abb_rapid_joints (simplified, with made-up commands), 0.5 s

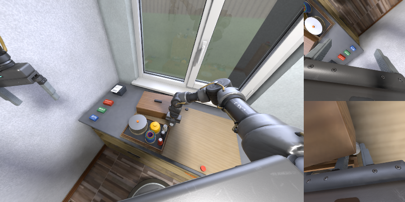R joints 76 26 -122 75 -50 -3 -5, 531 -279 29, 0 0 -100, -55 -84 0, 29. L joints 146 38 -130 108 -76 39 150, 469 330 521, 0 0 -100, 0 100 0, 110. Torso joints 840. Base. Camera 128 -17 777, 68 -15 -72, -22 -98 0
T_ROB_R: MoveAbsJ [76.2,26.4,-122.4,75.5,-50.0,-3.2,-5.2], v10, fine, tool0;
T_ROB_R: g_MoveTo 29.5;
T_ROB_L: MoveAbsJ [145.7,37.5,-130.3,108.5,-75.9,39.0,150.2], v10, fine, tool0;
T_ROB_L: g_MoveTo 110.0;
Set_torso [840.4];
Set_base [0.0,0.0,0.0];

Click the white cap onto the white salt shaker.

T_ROB_R: MoveAbsJ [81.0,29.0,-120.6,82.9,-54.6,-3.9,-1.8], v100, fine, tool0;
T_ROB_R: g_MoveTo 0.0;
